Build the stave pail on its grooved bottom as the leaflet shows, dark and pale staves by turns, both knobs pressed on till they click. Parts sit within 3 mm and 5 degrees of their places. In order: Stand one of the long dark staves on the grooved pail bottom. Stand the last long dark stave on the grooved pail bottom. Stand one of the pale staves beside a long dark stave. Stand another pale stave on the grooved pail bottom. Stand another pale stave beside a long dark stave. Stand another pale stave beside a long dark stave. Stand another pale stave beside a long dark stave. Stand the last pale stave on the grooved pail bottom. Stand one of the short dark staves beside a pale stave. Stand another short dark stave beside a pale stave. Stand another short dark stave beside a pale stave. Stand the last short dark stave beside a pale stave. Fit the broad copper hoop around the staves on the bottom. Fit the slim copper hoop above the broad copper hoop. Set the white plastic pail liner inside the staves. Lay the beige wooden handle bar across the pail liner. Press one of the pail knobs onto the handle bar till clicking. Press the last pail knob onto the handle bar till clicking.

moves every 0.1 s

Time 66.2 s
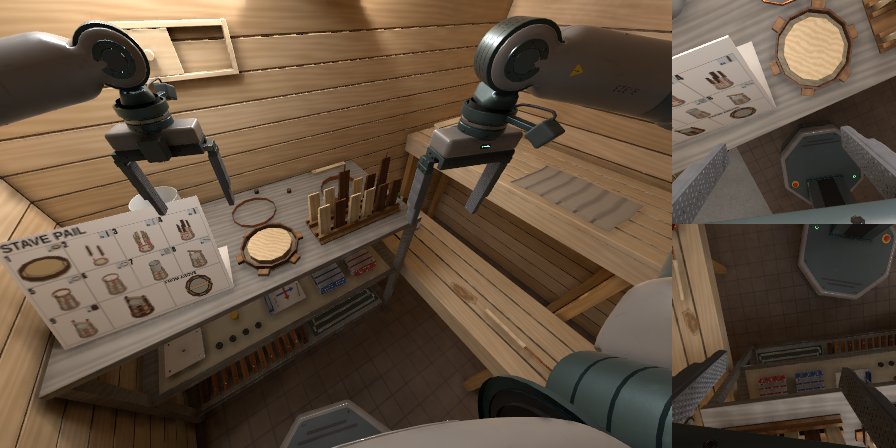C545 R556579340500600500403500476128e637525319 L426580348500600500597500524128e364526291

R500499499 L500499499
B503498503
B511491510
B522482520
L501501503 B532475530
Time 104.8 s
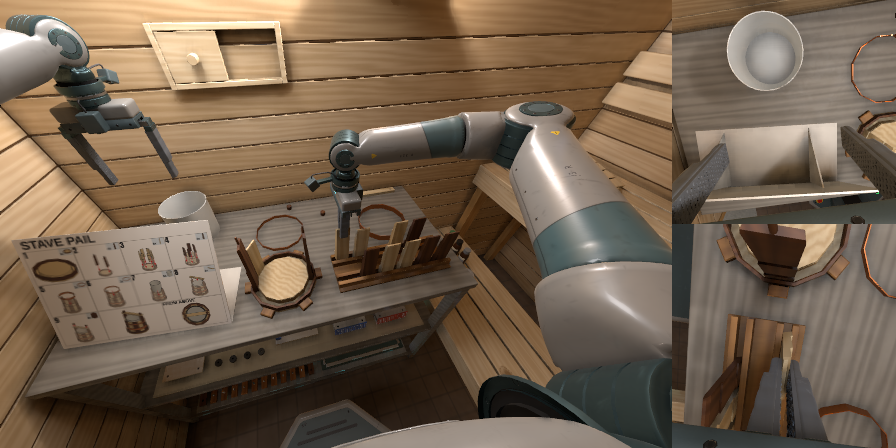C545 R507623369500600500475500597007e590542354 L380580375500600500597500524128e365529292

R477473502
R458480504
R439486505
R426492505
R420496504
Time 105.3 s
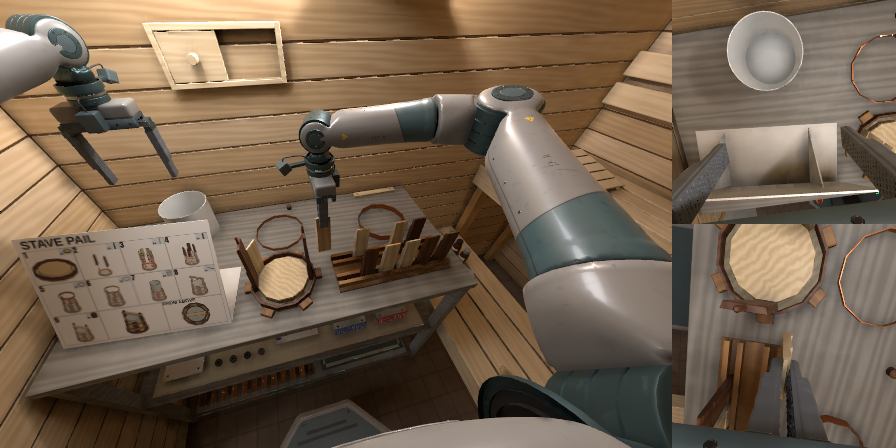C545 R489615371501600499475501597007e572537357 L380579375500600500597500524128e365529292

R419500501
R422502498e421504498
R434503496
R451502496
R470501497501501501500
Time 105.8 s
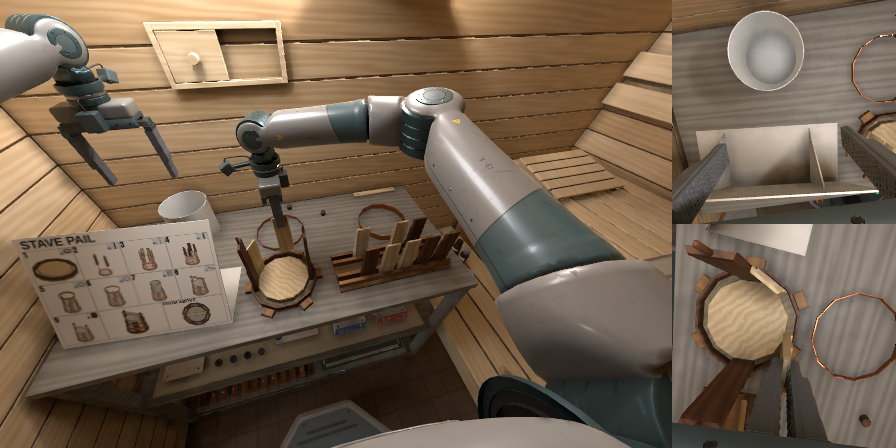C545 R459616370501600499475501597007e543538356 L380579375500600500597500524128e365529292

R486500498
hold
hold
hold
hold
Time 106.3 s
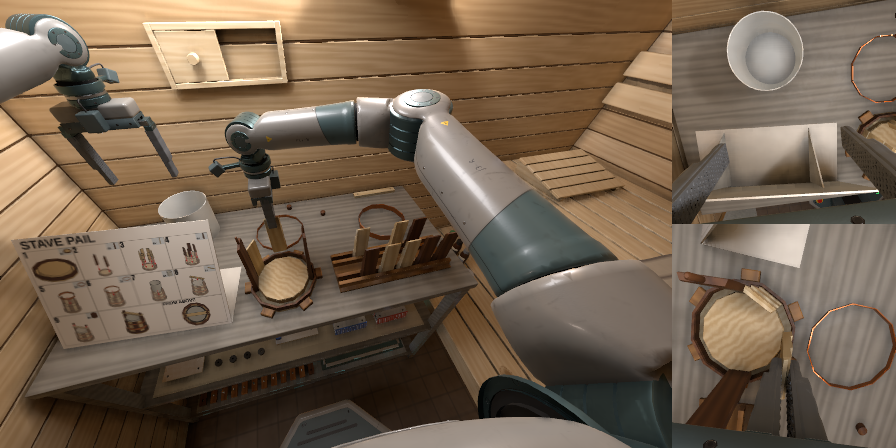C545 R455616370500600500476501597007e539539356 L381579375500600500597500524128e365529292

R501504499
R501509499501499501500
R501514499
R501516499
R501517499
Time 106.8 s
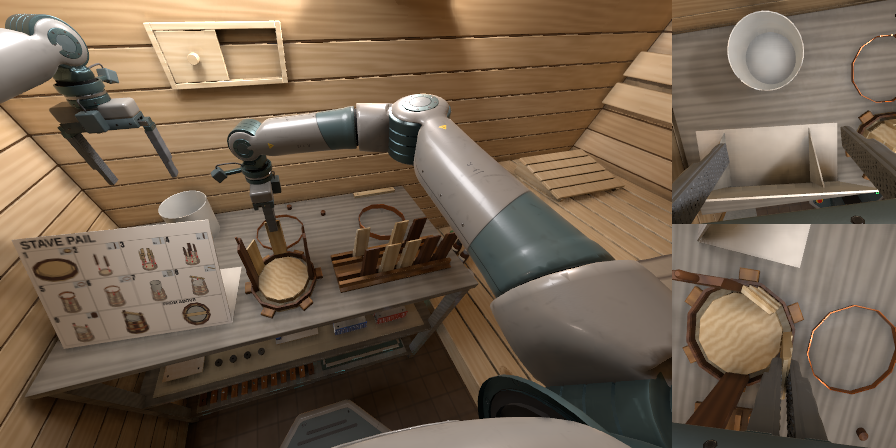C545 R455620370500600500475500597007e539541356 L380579375500600500597500524128e365529292

R501517499
R501516499
R502515499
R502513499
R502511499
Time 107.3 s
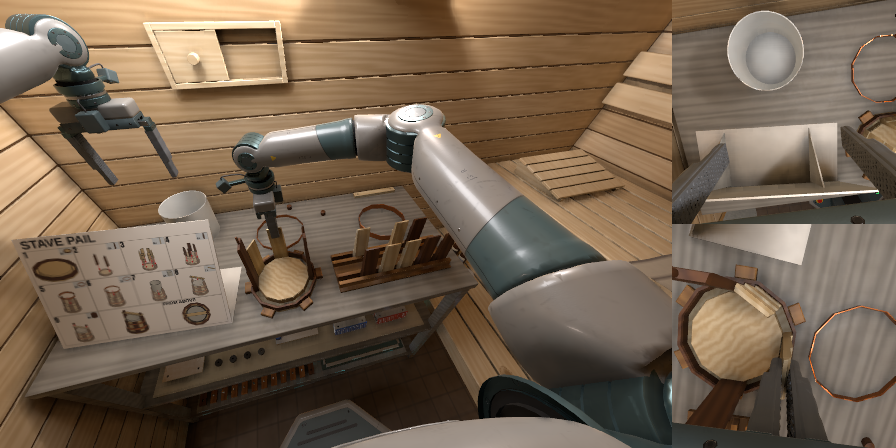C545 R455627370500600500475500597007e539545356 L381579375500600500597500524128e365529292

hold
hold
R501500499
hold
hold
R501500499500500500519
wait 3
